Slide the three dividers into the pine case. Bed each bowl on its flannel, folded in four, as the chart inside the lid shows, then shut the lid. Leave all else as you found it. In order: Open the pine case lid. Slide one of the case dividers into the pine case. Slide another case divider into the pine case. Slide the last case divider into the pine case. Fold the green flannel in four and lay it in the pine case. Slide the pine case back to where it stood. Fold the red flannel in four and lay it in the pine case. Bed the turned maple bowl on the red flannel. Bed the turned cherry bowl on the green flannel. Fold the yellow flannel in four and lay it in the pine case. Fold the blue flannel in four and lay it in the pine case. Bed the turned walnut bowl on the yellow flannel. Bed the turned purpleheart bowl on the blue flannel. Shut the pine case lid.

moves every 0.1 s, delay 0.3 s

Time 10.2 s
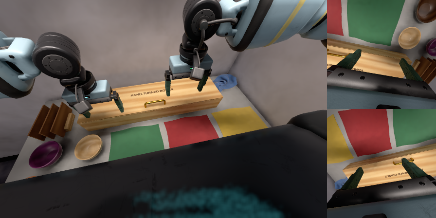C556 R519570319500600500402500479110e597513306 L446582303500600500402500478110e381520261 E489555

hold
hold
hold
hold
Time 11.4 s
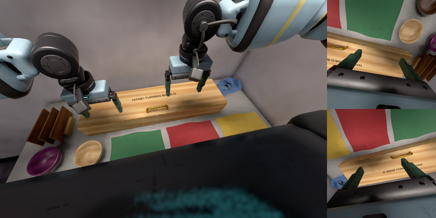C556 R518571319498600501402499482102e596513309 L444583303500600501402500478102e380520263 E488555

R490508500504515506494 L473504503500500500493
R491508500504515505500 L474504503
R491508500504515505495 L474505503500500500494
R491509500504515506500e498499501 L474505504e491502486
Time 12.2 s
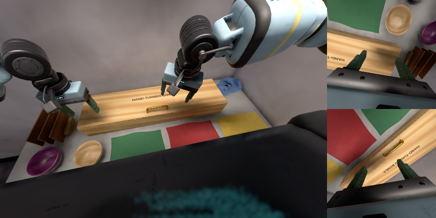C556 R510578319485598516405482525080e595515310 L422586306501600500402501478077e370525250 E488555

R491508501504515505495 L474504503500500500494
R491507500504515505500 L474504504
R491507500504515506494 L474504504500501500494
R492508501504516506500e489501504 L474504503
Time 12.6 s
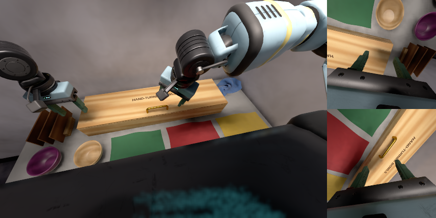C556 R506581319481595525415472545070e593516311 L410588307501600500402501478065e367527245 E488555

R492508501503515506495 L474504503500500501494
R492507501504515506500 L473504504
R492508500504515505494 L474505504500500500493e497499492
R492508500504516505500 L474504503e497500492
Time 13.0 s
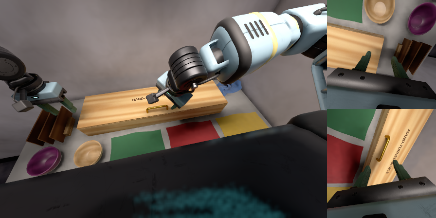C556 R502585319480592535430462561059e588517313 L399590308501600500402501479053e365529240 E488555

R492508501504516506495 L474504503500500500494e498501495
R492508501504515506500 L474505503e498502495
R493507500504515506495 L474503504500500500494e499503498
R493507500504515506500 L473504504
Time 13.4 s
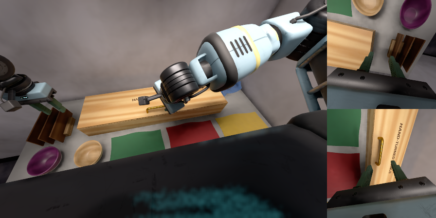C556 R499588320482588544450453573048e582519315 L387592309500600500402500479040e363530237 E488555

R492508500503515505497 L474504504500500501497
R494506501502512504500 L480504503
R496504500502508503500 L486502502
R498502500502504502500 L492501501
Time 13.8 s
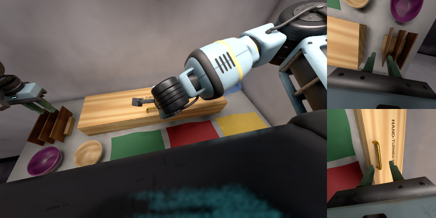C556 R495592320485584553472445579040e574524317 L375594311501600500402500479030e363531236 E488555

hold
hold
hold
R499504502499500500495
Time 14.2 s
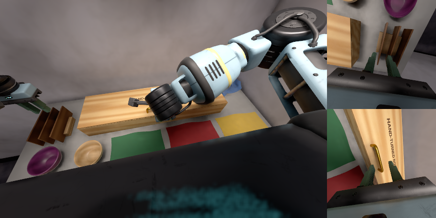C556 R494593320488582556483442580040e569526318 L370595312500600500402500479030e363532236 E488555

R499509504498500499486
R498514506498500499500
R496517508498500500500
R496518510498500500500
R497517510e497507501
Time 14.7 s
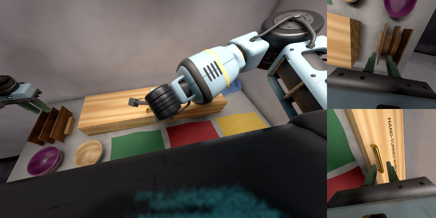C556 R493595321488583555483444581026e569528318 L370595312500600500402500479030e363532236 E488555

R499514508
R499509506
R499504504
R500502501
